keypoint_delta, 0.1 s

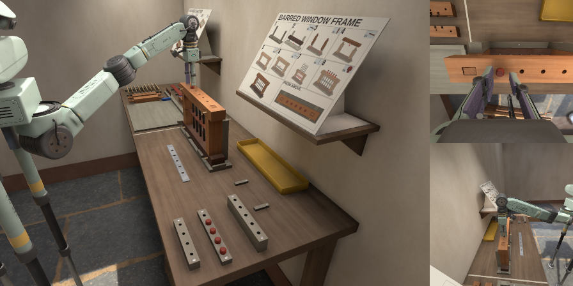R -109 319 1208, 0 100 -1, 38 -1 -92, 32. Base. Camera 622, 0 48 88, 100 0 0

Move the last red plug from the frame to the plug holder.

R502500500499499504499500504
